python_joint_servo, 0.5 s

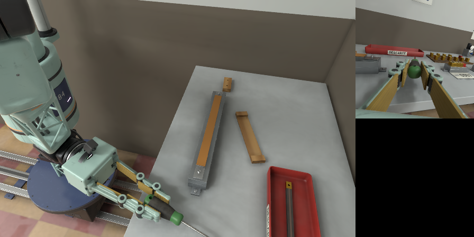R joints 41 69 139 152 110 -13, 687 -379 51, 96 -26 -9, -26 -97 1, 32. Torso joints 147. Camera 815 -641 600, -20 70 -68, 96 27 -1
arm.servo_j([0.724, 1.202, 2.427, 2.648, 1.918, -0.234])
arm.gripper.move(0.032)
torso.move(0.147)

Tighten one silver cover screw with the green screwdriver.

arm.servo_j([0.707, 0.955, 2.509, 2.692, 1.610, -0.453])
arm.gripper.move(0.000)
